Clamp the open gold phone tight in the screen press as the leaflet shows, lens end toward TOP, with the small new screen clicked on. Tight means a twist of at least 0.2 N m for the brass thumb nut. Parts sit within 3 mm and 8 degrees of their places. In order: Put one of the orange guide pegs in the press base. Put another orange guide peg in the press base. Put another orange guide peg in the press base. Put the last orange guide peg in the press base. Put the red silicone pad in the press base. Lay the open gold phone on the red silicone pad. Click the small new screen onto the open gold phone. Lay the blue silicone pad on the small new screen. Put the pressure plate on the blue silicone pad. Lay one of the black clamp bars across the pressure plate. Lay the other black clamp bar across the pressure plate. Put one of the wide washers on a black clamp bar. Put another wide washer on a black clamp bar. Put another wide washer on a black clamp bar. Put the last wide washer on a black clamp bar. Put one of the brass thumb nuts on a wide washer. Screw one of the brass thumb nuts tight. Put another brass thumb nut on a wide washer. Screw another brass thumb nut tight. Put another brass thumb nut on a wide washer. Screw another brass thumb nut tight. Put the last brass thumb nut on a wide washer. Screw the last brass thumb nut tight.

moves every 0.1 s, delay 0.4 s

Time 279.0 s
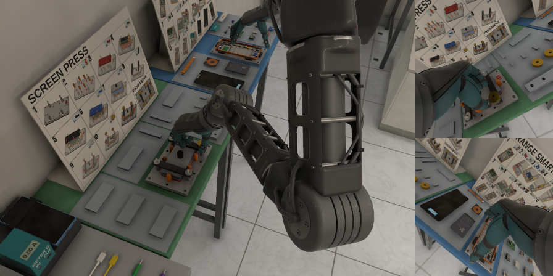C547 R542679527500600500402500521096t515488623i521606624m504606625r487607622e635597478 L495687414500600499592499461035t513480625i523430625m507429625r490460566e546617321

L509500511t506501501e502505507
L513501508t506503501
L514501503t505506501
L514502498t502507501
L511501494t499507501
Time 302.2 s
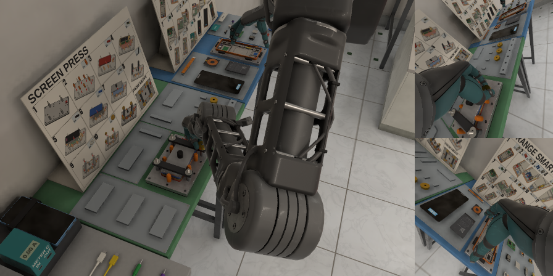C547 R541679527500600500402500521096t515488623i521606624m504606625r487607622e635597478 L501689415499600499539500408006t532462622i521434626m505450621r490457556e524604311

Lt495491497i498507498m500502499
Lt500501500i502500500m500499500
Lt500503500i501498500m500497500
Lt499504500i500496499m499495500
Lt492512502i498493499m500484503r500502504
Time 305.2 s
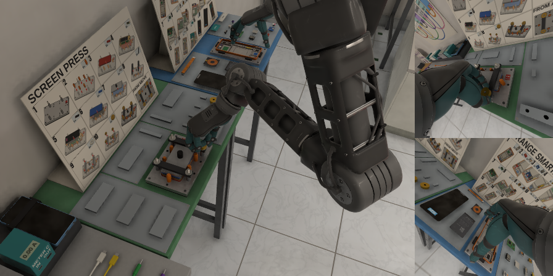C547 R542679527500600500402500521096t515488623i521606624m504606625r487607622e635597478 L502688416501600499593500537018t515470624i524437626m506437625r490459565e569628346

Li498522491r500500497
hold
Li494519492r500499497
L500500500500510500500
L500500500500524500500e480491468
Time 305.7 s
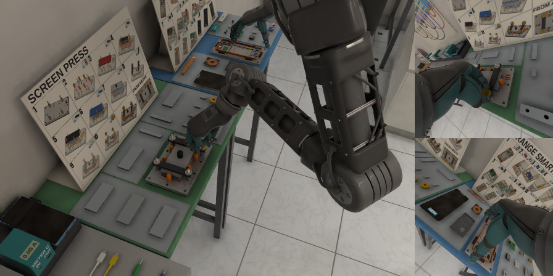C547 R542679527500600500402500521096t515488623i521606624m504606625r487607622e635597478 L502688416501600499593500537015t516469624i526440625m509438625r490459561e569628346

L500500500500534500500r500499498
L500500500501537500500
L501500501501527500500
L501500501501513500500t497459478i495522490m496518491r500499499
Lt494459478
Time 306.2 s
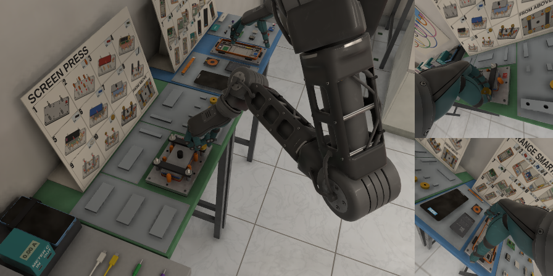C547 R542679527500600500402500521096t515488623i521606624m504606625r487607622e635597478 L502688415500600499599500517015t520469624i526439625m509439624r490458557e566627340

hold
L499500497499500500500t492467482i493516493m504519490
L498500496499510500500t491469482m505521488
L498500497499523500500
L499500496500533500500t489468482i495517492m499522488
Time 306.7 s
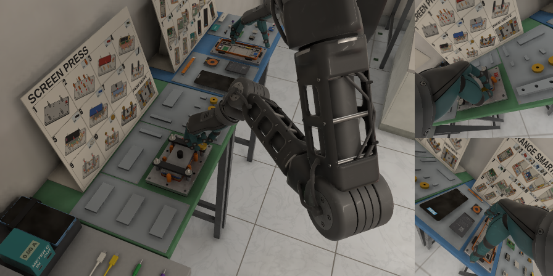C547 R542679528500600500402500521096t515488623i521606624m504606625r487607622e635597478 L503688417500600500599500486004t525461622i527444624m499441624r490457555e557621328

L499500492499535500500t498468482e457475470
L498500490499526500500t499467481i498515493m495525488
L495500490
Lt498471483i499517493
Lt497476485i499520491
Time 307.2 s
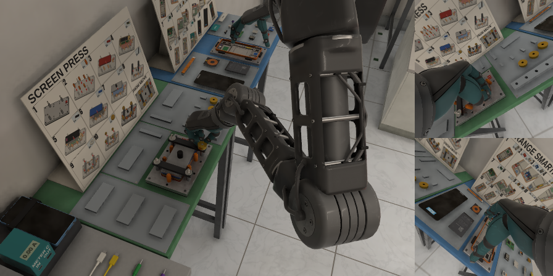C547 R542679528500600500402500521096t515488623i521606624m504606625r487607622e635597478 L503688418500600501588500452000t522457620i521448622m511438625r490457555e549617321

L497501489498499501500t498477486i500520491m496523488
L497500489t497484491i501516493m497518491r500501502
L497497490t493503500i501502498m498506496r500501505
L498495490498499500500t491523506i501488501m499493499r500503509
L498493490t490527506i501485501m500489499r500502508
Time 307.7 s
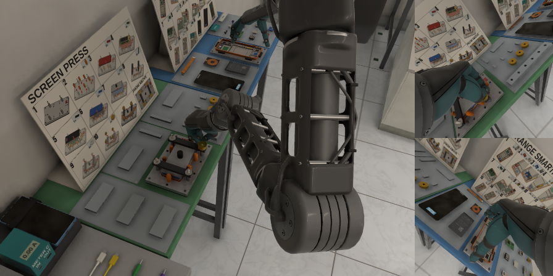C547 R542679528500600500402500521096t515488623i521606624m504606625r487607622e635597478 L503688418500600501578500438000t524450618i521444624m508440626r490457555e541613316

L497492492t489527505m499490499r500501506
L497492497t492518501
L499494501t498505500m499498500
L500496500t501499500
Lm500501500
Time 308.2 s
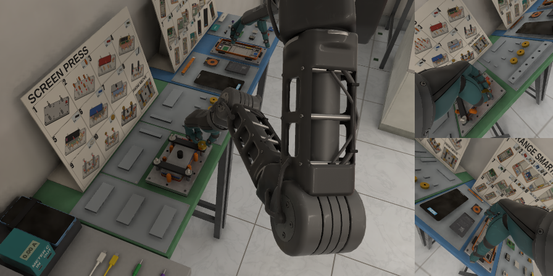C547 R542679527500600500402500521096t515488623i521606624m504606625r487607622e635597478 L502686416500600500578500438024t518471624i524432625m507432625r490460564e540612315

Lm500501500
hold
hold
hold
L500504500i500501500m500501500
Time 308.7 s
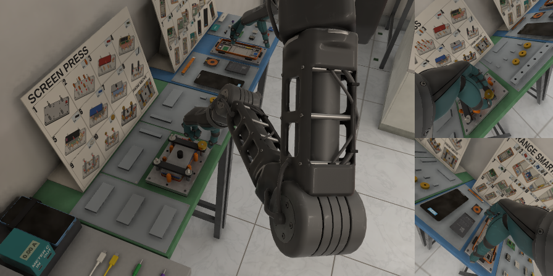C547 R542679527500600500402500521096t515488623i521606624m504606625r487607622e635597478 L502683416500600499579500438035t515478624i524428626m506428625r490459566e540611314

L500507500500499500500m500500501
L500510500t500494499i500504499m500502499r500500499
L500511500t500499500i500501500m499500500r500501500
Lm500501500
L501503500r500500501
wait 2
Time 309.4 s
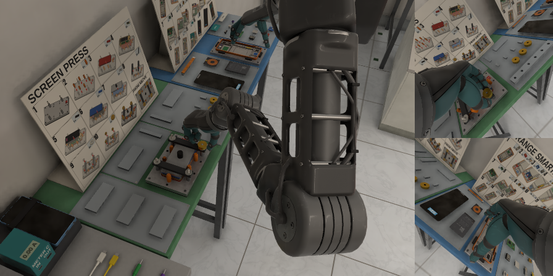C547 R542679527500600500402500521096t515488623i521606624m504606625r487607622e635597478 L502686415500600499579500439030t515476624i524431625m506430625r490459566e541612315

L499500500500481500500
L499501500500461500500e542524527
L502501501500451499500
L500500501500451500500
L499500500499450500500e546526555
L501501500499453500500t500495500i500506500m500505500
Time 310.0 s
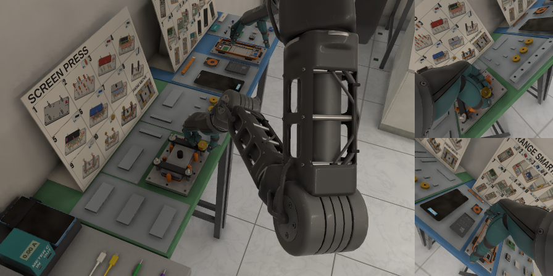C547 R541679527500600500402500521096t515488623i521606624m504606625r487607622e635597478 L502688415500600499584500446032t515477624i524430626m506430625r490460566e544614317

L501501500499470500500
L500501500499488501500i500506500m500505500
Lt500496500i500504500m500505500
L500500500t500496500i500501500m500505500
Lt500501500m500505500
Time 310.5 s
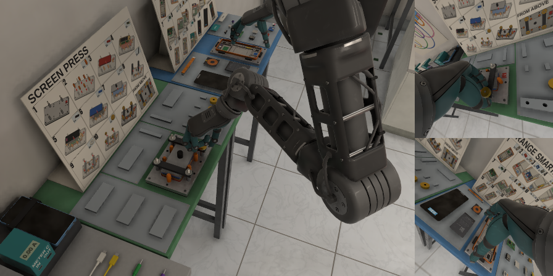C547 R542679527500600500402500521096t515488623i521606624m504606625r487607622e635597478 L502688416501600500596499528030t515476624i524431626m506431625r490460566e567627342

Lt501492498i499506498m500504498r500500499
Lt502475491i498515495m499512494r500500497
Lt503467487i497518494m499515492
Lt503469487i497517494r500500497
Lt503467485i496519493m499516492r500500497
Lt504464482i496521491m499518491r500500497
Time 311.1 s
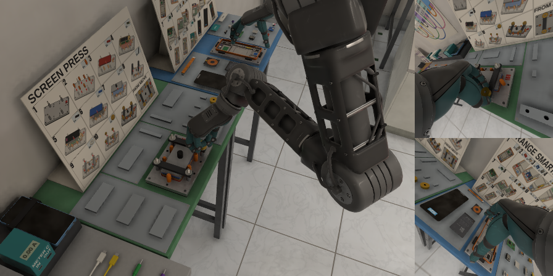C547 R542679527500600500402500521096t515488623i521606624m504606625r487607622e635597478 L502688416500600500593500538020t515472624i524436626m506437626r490460566e569628346

Lt504461480i496523490m500520490r500500497
Lt505460478i496525489r500500497
hold
L499499503501502499500t502458478m495517491r500499497
L499499503501515500500
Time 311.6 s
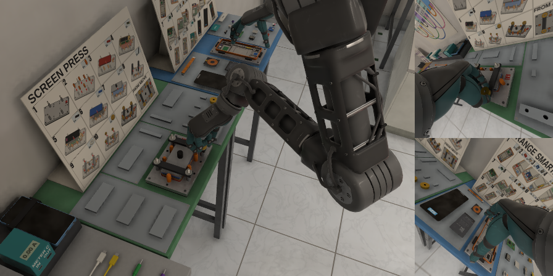C547 R542679527500600500402500521096t515488623i521606624m504606625r487607622e635597478 L502688416500600500593500538015t516468624i524437626m504440624r490460561e570628346

L499500502500528500500
L499499499500536500500t502463482i497523491m502514493r500499499
L499499499500535500500t501460478i497526489m503515492e467483459
L500499500501523500500t497460478r500499499
L500500503m500512494r500499499
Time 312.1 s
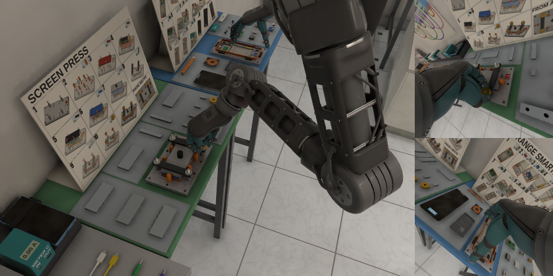C547 R542679528500600500402500521096t515488623i521606624m504606625r487607622e635597478 L502688416501600500595499531014t517468624i523437626m504441624r490459557e568627343

Li499529487m499508495
Li500527488
L500500505500503500500t500461479i500529487
L500500505500515500500
L500500505501528500500i493527488m499506497
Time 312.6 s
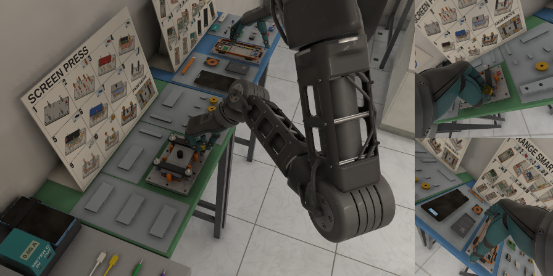C547 R542679527500600500402500521096t515488623i521606624m504606625r487607622e635597478 L502688414500600499599500487012t517468624i519436626m507446623r490457556e557621327

L500500505501536499500
L504500505500535498500t513469483i497527489m499513494
L509500502500523498500t511480489m499519491
L511500500501510498500m499521489
Lt509482490i498522491
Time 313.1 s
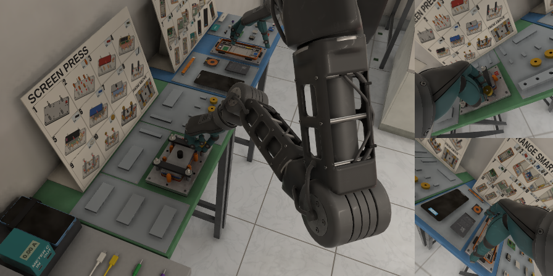C547 R542679527500600500402500521096t515488623i521606624m504606625r487607622e635597478 L501688414499600499595501469000t507457619i523438625m506448621r490457556e552618322

Lt508486493i499520492m498519491
Lt507490495i499518493m499517492
Lt506495498i500515494m497515494
L503501500500500500500t505498499i501512495m495513494
hold
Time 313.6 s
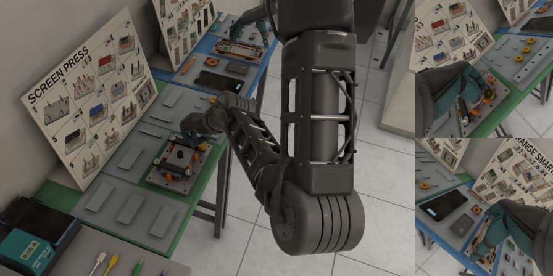C547 R541679527499600500402499521096t515488623i521606624m504606625r487607622e635597478 L499688415498600499580501439000t511446616i521444625m506442625r490457556e541612316

Lt505495498i497513495m499514494
Lm499513494
hold
L506500499t505494498
L506498499t505503502i500504498m499505496r500501503
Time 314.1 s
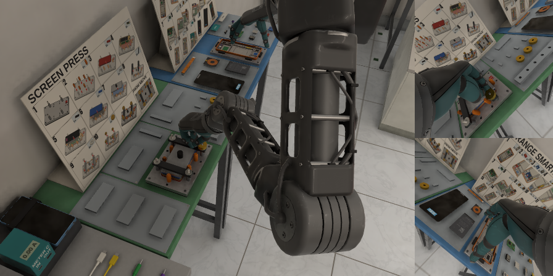C547 R541679527500600500402500521096t515488623i521606624m504606625r487607622e635597478 L498688415497600499580502439000t512449618i524445625m507443626r490457556e541613316

L506495499t504519505i501491500m500493498r500503506
L505493500t503528506i501482501m500486499r500502506
L504493500t503529506i501484500m500486500r500501506
L504494500t504527504i500490500r500500506
L501494500r500500504
L499494500t500503500
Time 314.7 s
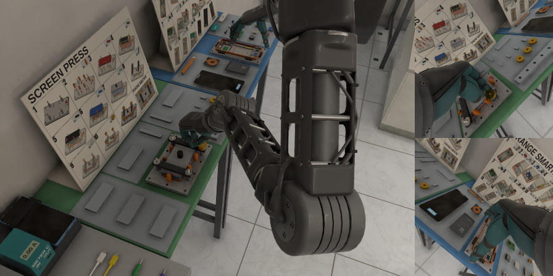C547 R541679527500600500402500521096t515488623i521606624m504606625r487607622e635597478 L499687415497600499579502439000t512450619i523443626m507442625r490458558e541612316

Lt500497500
L500499500t499495500
hold
hold
Lt500499500
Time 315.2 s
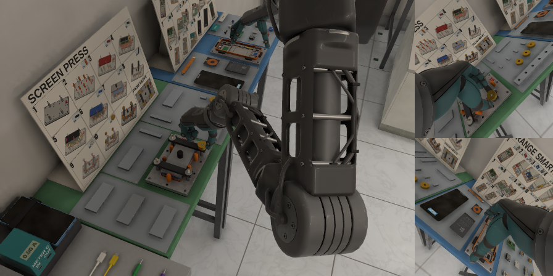C547 R542679527500600500402500521096t515488623i521606624m504606625r487607622e635597478 L500683415498600500579501439039t516483625i523428626m507428625r490460566e540611315

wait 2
L504501500500500499500
L508502500500500498500i500501500m500501500
L507505500
L503508500t500498500
L500510501t500499500
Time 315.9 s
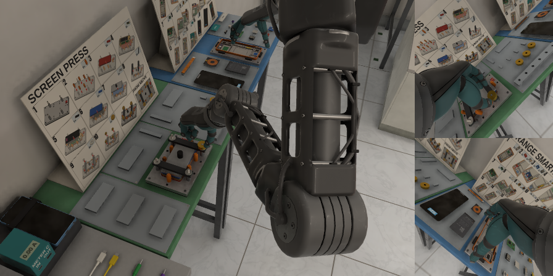C547 R542679527500600500402500521096t515488623i521606624m504606625r487607622e635597478 L500683415498600499579501439034t515478625i523428626m507428625r490460566e540611315

L500509501
L500506500
hold
hold
hold
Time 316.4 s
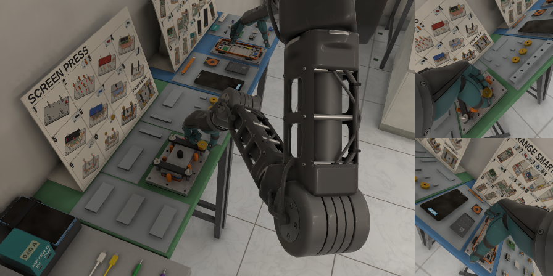C547 R542679527500600500402500521096t515488623i521606624m504606625r487607622e635597478 L502687416500600500579500439032t515477625i523429626m507429625r490460566e542612315

L500500500500481499500i500501500m500501500
L499500500500461499500e542524528
L502501501500451499500
L500500501499451500500
L500501500499451500500e547525556
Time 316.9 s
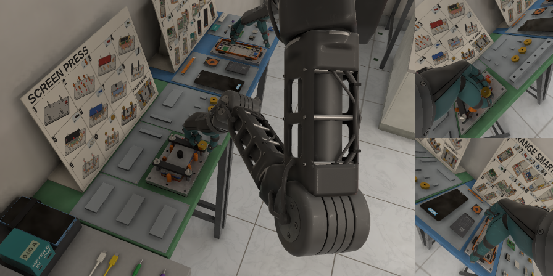C547 R542679527500600500402500521096t515488623i521606624m504606625r487607622e635597478 L502688415500600499580500441032t515477625i523429626m507429625r490460566e542612316

L501501500499453500500t500494500i500505500m500505500
L501501500499469501500
Lt500494500i500505500m500505500
L500500499499498500500t500495500i500506500m500505500
L500500499t500500499i500501500m500505500
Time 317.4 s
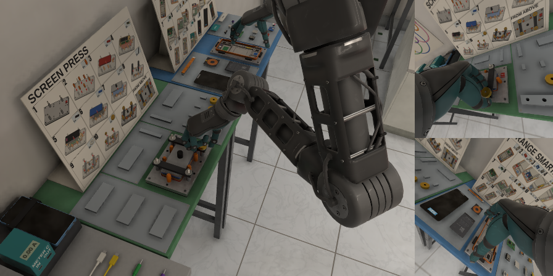C547 R542679527500600500402500521096t515488623i521606624m504606625r487607622e635597478 L502688415501600501598499520031t515477625i523430626m507430625r490460566e565625336

Lm500506500
Lt501482495i499509497m499507497r500500499
Lt503468488i498516494m499512493r500500497
Lt503465486i498518494m499513493
Lr500500497
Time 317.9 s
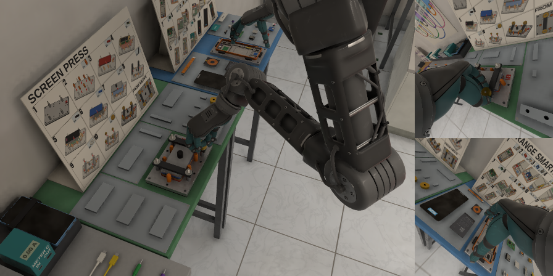C547 R542679527500600500402500521096t515488623i521606624m504606625r487607622e635597478 L502688415501600500592499538021t515472625i524435626m507437626r490460566e571628346

Lt503464484i496520493m499514493r500500497
Lt504461480i495522491m499516491
Lt505458477i495524489m500518490r500500497
L499500499500502500500m501517491r500499497
L499500499500515500500t504461480i497524490m500515492
L498500502501528501500t502459478r500499497e477490464
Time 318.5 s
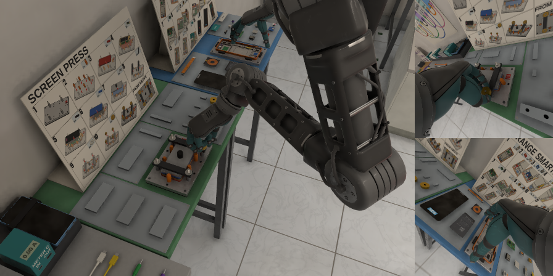C547 R542679527500600500402500521096t515488623i521606624m504606625r487607622e635597478 L503688415501600500592499538015t516468624i525437626m505440624r490459562e571628346

L498500502501536501500t500458477i499526489m497515492
L498499502500535500500i501527489r500499498
L498499504501523500500i503528488m500506498
Lt505465481i504529488m501505498r500499499
L501498509502503500500t508470484m501508497
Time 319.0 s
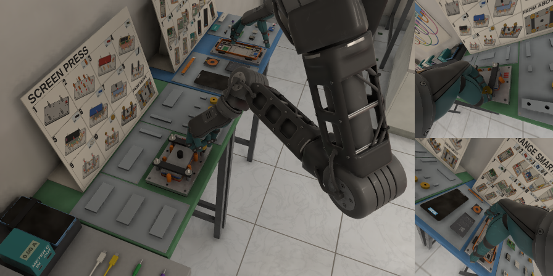C547 R542679527500600500402500521096t515488623i521606624m504606625r487607622e635597478 L503688415501600499598499520015t520468624i519435626m506443623r490458558e567626339

Lt508472483i501519492m500512495
Lt505474484i496517492
Lt503477487i494516493
L511498507t500502502i492510496m501498501r500501502
L510496502t498529514i496494500m501482507r500501505
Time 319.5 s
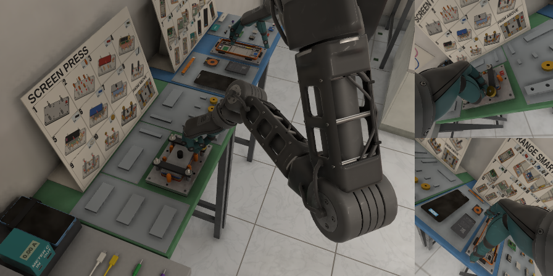C547 R541679526499600500402500521096t515488623i521606624m504606625r487607622e635597478 L500688412499600497599500488000t516451618i523445623m508447621r490457556e558621328

L508495502t498542516i502487501m501477507r500504507
L507493504501500499500t499536517i500495501m501482507r500503507
L505491512501498499500t499539514i499487501m502473506r500501506
L502492522500496500500t501520504i500492500
L503499534500494500500i500494500m501492500e507522537
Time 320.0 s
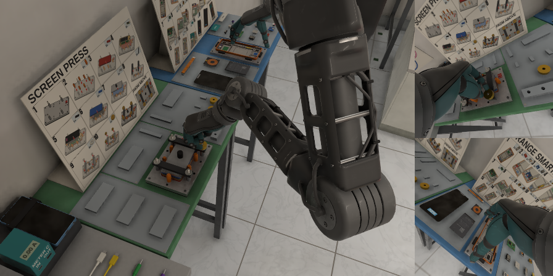C547 R541679527500600500402500521096t515488623i521606624m504606625r487607622e635597478 L500687415500600499599500487000t516430607i524442625m504455619r490458557e558621328

L505507543500492500500e508525549
L505511549500490500500m500503499e509524556
L506512550500490500500e509520558
L506512549500490500500e506516557
L505511546500491500500
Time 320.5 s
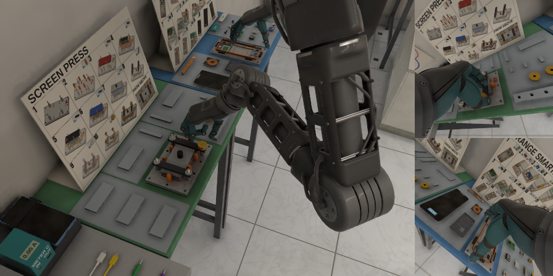C547 R542679527500600500402500521096t515488623i521606624m504606625r487607622e635597478 L503684423501600499600499492035t515476624i524427626m506424626r490460566e561626336

L503507534500494500500
L502504519501497500500
L501502506
L500501501500499500500
hold
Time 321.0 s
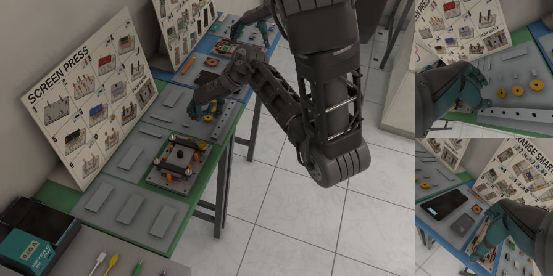C547 R542679527500600500402500521096t515488623i521606624m504606625r487607622e635597478 L505690448501600499600499510036t515478624i524428626m506427625r490460566e564636365

hold
hold
L501508500
L502516501
L502518501
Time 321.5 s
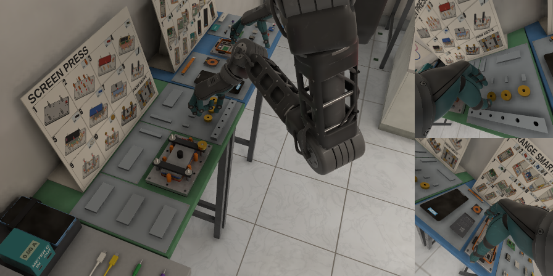C547 R542679527500600500402500521096t515488623i521606624m504606625r487607622e635597478 L506691453500600500599500513036t515478624i524428626m506427625r490460566e565636371

L501514500
L500508500
L500503500
hold
Lt500494500i500508499m500505500
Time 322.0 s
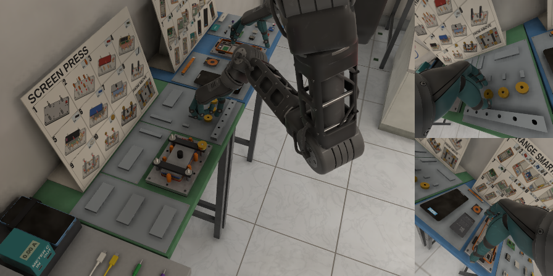C547 R542679527500600500402500521096t515488623i521606624m504606625r487607622e635597478 L506696453501600499599500513036t515478624i524428626m506427625r490460566e564636372

Lt500488500i500513499m500512500
hold
Lt500496500i500505500m500505500
Lt500499500i499501500
Lt501493498i499504499m500502499r500500499
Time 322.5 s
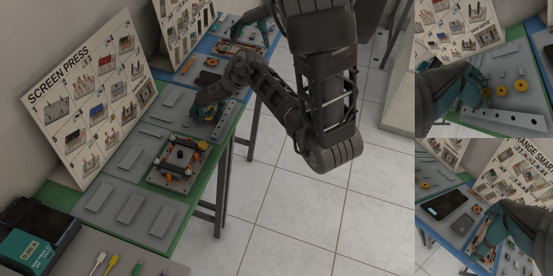C547 R542679527500600500402500521096t515488623i521606624m504606625r487607622e635597478 L506698453501600500599500513030t515476624i524432626m506430625r490460566e564636372

Lt502486496i499507498m499506498r500500497
Lt502482494i499510497m499508497
Lr500500497
Lt502483495i498512497m500508497r500500497
Li498512496
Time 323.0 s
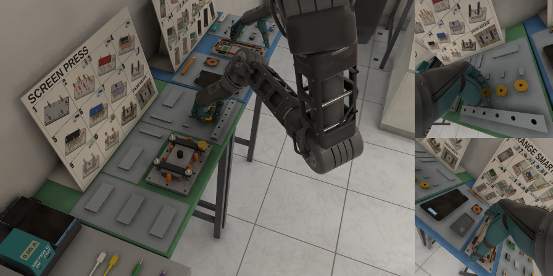C547 R542679527500600500402500521096t515488623i521606624m504606625r487607622e635597478 L506698453501600500599500513019t515471625i524437626m507437625r490460565e564636372

Lr500500497
hold
L499499499i497510497r500499497
L495492495500497500500
L490484489500492500500
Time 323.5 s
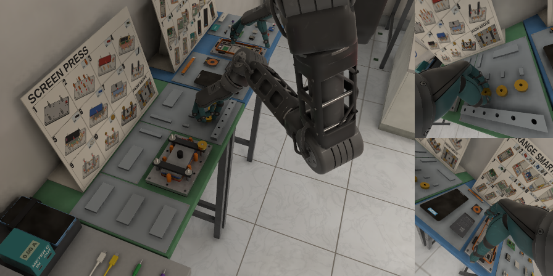C547 R542679527500600500402500521096t515488623i521606624m504606625r487607622e635597478 L506698453501600500599500513016t515470624i525437626m506439625r490460561e564636372

L484481482500487500500m500506497r500499498
L479484477500483499500e499500500
L477486474500482500500e489503497
L475486474500481500500m500506498r500499499e486504497
L476486473499481500500e492503501
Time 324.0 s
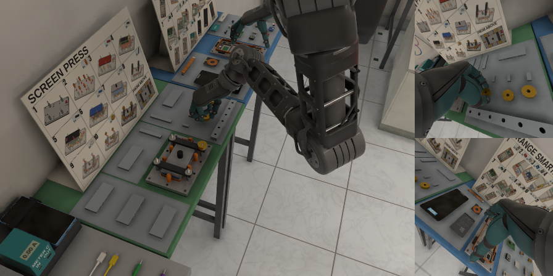C547 R542679527500600500402500521096t515488623i521606624m504606625r487607622e635597478 L504694450501600500598500520017t515470624i524437626m506439625r490459557e565636371

L477485474499481500500e497501506
L477486474500481500500
L477486475500482500500
L479489477499484500500
L483492481499487500500
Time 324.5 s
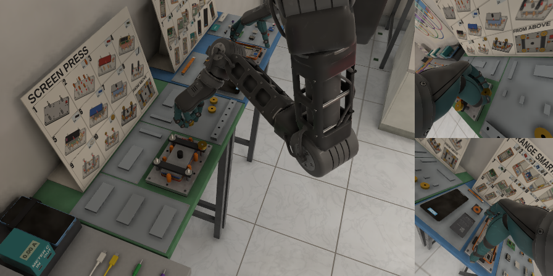C547 R542679527500600500402500521096t515488623i521606624m504606625r487607622e635597478 L492687436501600500586499551017t515470624i524437626m506439625r490457555e561637371

L490500489500492500500
L496505496500497500500
L500506500
L500503501
hold
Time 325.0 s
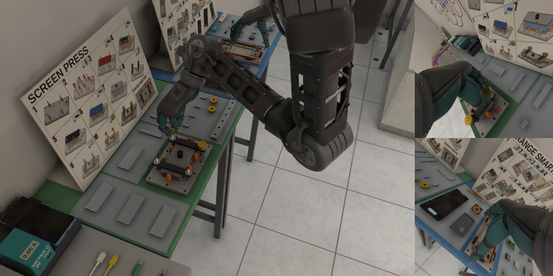C547 R542679527500600500402500521096t515488623i521606624m504606625r487607622e635597478 L482681425501600500569499573017t515470624i524437626m506439625r490457555e560638375

L500501500
hold
hold
hold
L500501499
hold
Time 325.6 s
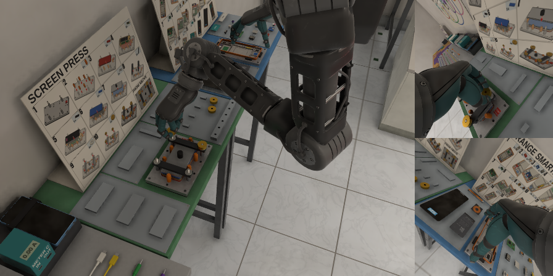C547 R542679527500600500402500521096t515488623i521606624m504606625r487607622e635597478 L481683425501600500568499574017t515470624i524437626m506439625r490457555e560638376

L500502498
hold
L500501499
hold
L500503500
L500506500t501483495i499512496
